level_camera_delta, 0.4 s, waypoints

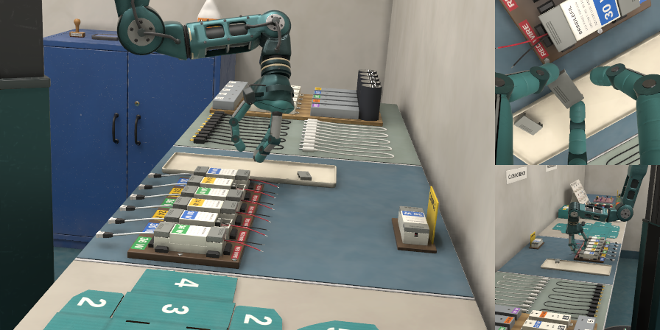R 32 384 1410, -26 97 3, -44 -14 88, 40, tips 0 -31 153, 21 12 151, -27 15 152. Base. Camera 462, 1 28 96, 100 -5 0

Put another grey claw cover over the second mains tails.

R470503412498506500485t500506498i500499500m507496498 B500500500
